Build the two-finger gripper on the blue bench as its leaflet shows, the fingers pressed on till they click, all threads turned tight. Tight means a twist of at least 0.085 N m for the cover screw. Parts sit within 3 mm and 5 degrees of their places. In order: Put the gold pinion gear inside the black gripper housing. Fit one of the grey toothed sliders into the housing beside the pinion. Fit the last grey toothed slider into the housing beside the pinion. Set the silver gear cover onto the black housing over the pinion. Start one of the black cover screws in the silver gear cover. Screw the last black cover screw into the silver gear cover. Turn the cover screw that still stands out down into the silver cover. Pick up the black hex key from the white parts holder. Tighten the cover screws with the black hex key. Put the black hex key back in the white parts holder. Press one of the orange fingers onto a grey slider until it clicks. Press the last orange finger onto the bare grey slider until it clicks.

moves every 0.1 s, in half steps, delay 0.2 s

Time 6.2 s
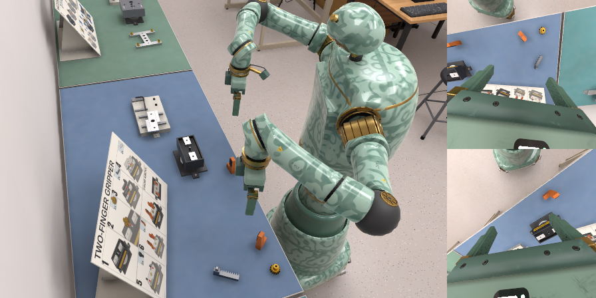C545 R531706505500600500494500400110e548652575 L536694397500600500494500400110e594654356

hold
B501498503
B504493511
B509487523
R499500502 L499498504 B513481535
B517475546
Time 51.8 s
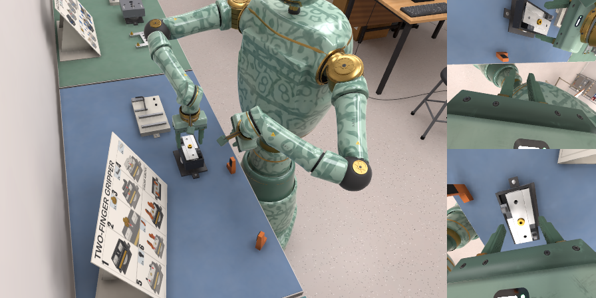C545 R491738485500600500405500470069e460665547 L529712467482582554474443578025e603680405

R449480594499556498500
R445498601501562497493
R443512607502564499500
R443520610502566499493
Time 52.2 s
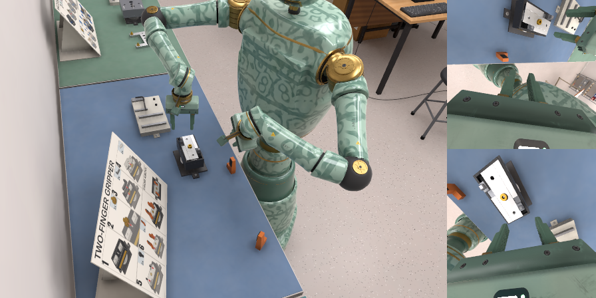C545 R482732501500600499400500502048e455661563 L529712467482582554474443578025e603680405

R443524610502566499500
R443524610502566499493
R442524608502566499500
R443524607502566499493
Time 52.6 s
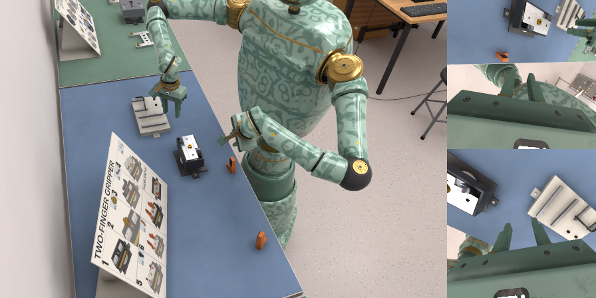C545 R470736523500600499412501548034e456663590 L529712467482582554474443578025e603680405

R446526600503562501500
R449528594501558502496
R453534585500552500500
R460540573500544500500
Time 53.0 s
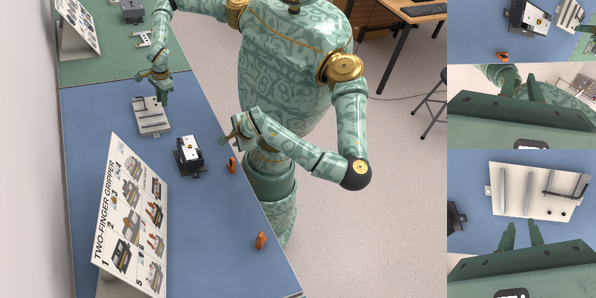C545 R459741545500600500443500582023e465663612 L529712468482582554474443578025e603680405

R473542549500528500500
R488538526500516500500 L500500500
R495524510
hold
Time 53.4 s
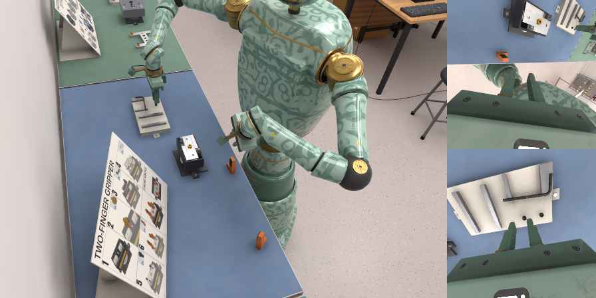C545 R452749558501600499467501594023e471663621 L529712468482582554474443578025e603680405

hold
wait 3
R502498499
hold
R502500499
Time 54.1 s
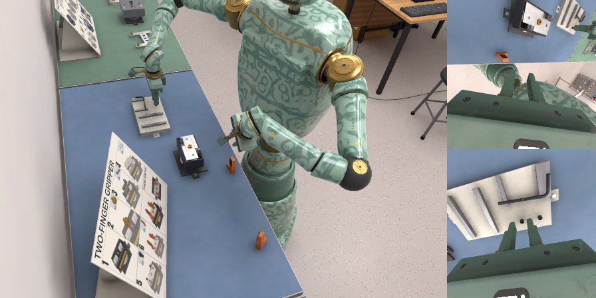C545 R451751559500600499469501595023e471663621 L529712468482582554474443578025e603680405

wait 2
R501508502
R501518502
R501522502503500501500
R501520502
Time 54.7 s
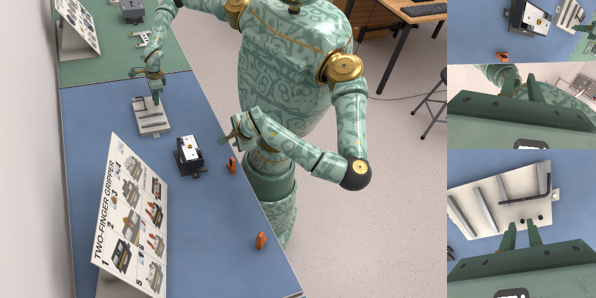C545 R452752559500600499469501595023e471664621 L529712468482582554474443578025e603680405

hold
hold
hold
R500500500
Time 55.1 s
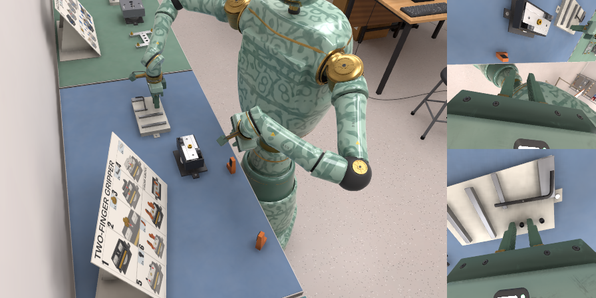C545 R452756559500600501469499595023e470665619 L529712467482582554474443578025e603680405

hold
R499502503
hold
hold
hold
R498502501500500500477
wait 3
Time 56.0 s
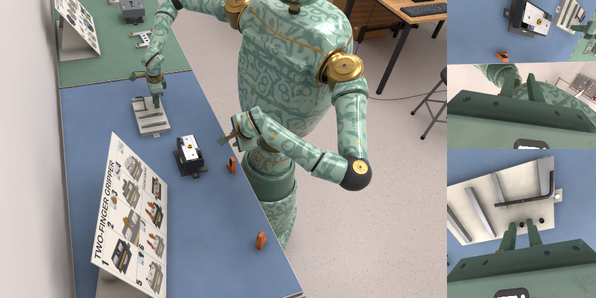C545 R452756560500600501469499595015e470665619 L529712467482582554474443578025e603680405

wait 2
R502486499
R502472496
R508456486
R516450472
